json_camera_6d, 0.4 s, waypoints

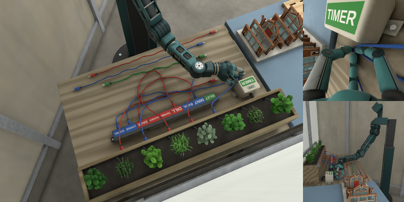R 432 -123 1145, 75 19 64, -66 32 68, 11, tips 0 -15 153, 12 7 152, -11 6 152. Base. Camera 1057, -4 -36 -93
{"arm": {"position": [0.432, -0.123, 1.145], "rotation": [0.069, 0.929, -0.365, -0.661, 0.317, 0.681], "gripper": 0.011, "thumb": [0.000, -0.015, 0.153], "index": [0.012, 0.007, 0.152], "middle": [-0.011, 0.006, 0.152]}, "base": [0.000, 0.000, 0.000]}

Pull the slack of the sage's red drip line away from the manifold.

{"arm": {"position": [0.433, -0.122, 1.148], "rotation": [0.070, 0.929, -0.364, -0.664, 0.316, 0.678], "gripper": 0.000, "thumb": [0.000, -0.015, 0.153], "index": [0.001, 0.001, 0.147], "middle": [-0.001, 0.000, 0.147]}, "base": [0.000, 0.000, 0.000]}
